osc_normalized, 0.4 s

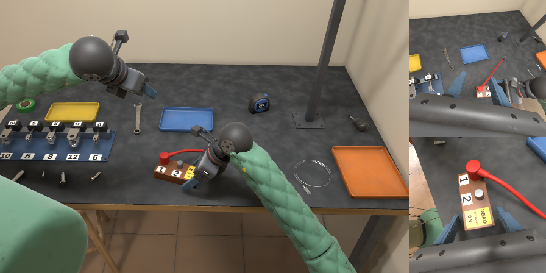R 627 -102 824, 7 56 -82, 99 -12 0, 82. L 663 32 1074, 62 -22 -75, -34 -94 0, 52. Camera -53 -269 1601, 73 14 -67, 20 -98 1

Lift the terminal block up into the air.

[0.004, 0.018, -0.030, 0.000, 0.000, 0.000, 0.24, -0.001, -0.002, 0.003, 0.000, 0.000, 0.000, 0.06]
